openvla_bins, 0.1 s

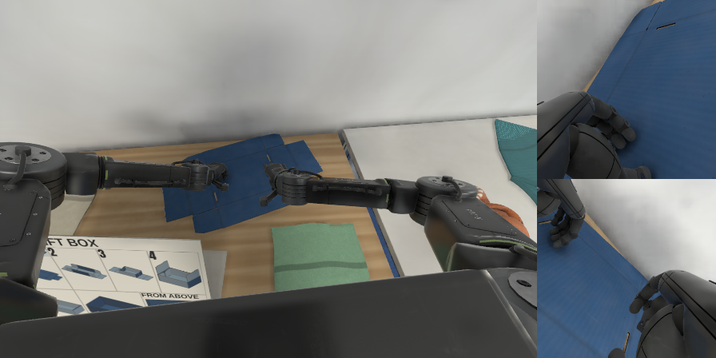R 7 12 677, -6 40 92, -35 -87 35, 25, tips 13 13 90, 14 66 92, 5 36 62, -8 34 55, -18 33 50. L -168 10 746, 0 54 84, -20 83 -53, 29, tips 14 -19 104, 18 -60 105, 3 -60 105, -10 -61 102, -23 -63 92. Base. Head -6 57. Camera 648, 0 -54 -84

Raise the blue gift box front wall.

129 128 128 128 128 128 80 128 128 128 128 128 128 128 128 128 128 128 128 128 128 128 128 128 128 128 128 128 89 127 128 129 128 128 128 128 128 128 128 128 128 128 128 128 128 128 128 128 128
